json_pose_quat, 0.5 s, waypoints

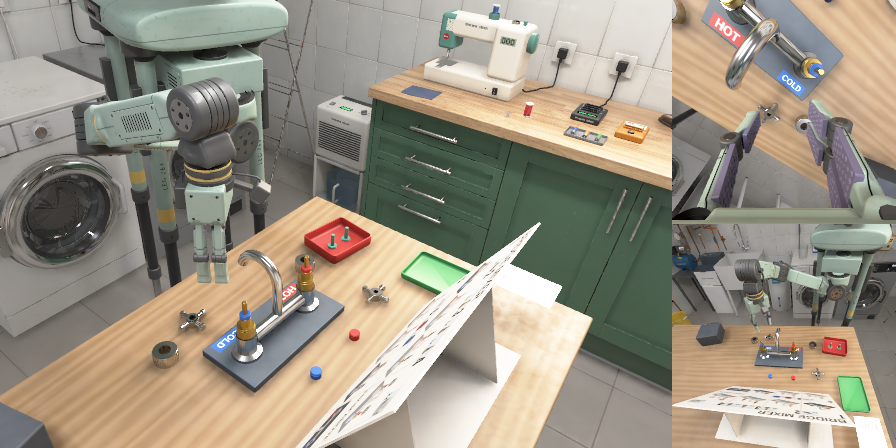R 690 -252 174, 0 -1 -100, 83 -56 1, 52. Base. Camera 1291 -498 681, -65 52 -56, 59 80 6
{"arm": {"position": [0.690, -0.252, 0.174], "rotation": [0.005, 0.884, 0.467, -0.001], "gripper": 0.052}, "base": [0.000, 0.000, 0.000]}

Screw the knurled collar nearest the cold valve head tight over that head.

{"arm": {"position": [0.683, -0.347, 0.067], "rotation": [0.004, 0.711, 0.703, -0.002]}}
